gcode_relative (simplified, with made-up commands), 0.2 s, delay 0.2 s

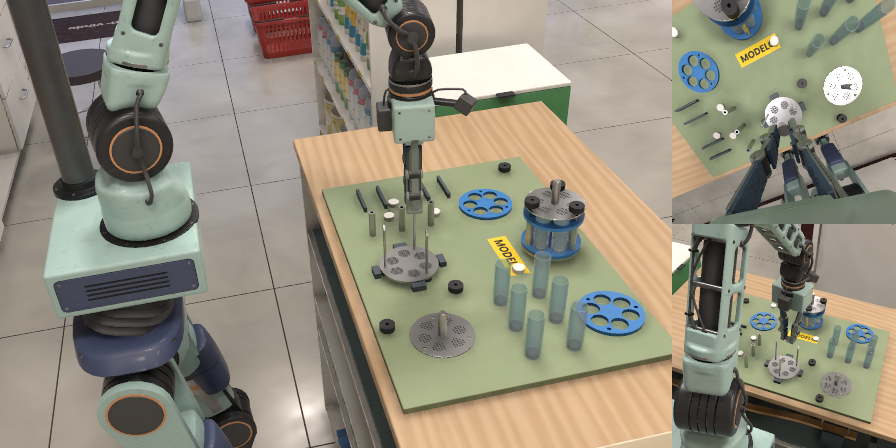R 441 -21 160, 1 0 -100, -18 -98 0, 18. Base. Camera 148 -1032 832, 13 82 -56, 98 -20 -7

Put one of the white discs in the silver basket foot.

G91 G1 X-1.0 Y-1.8 Z-35.0 A0.0 B0.0 C0.0 S10.6
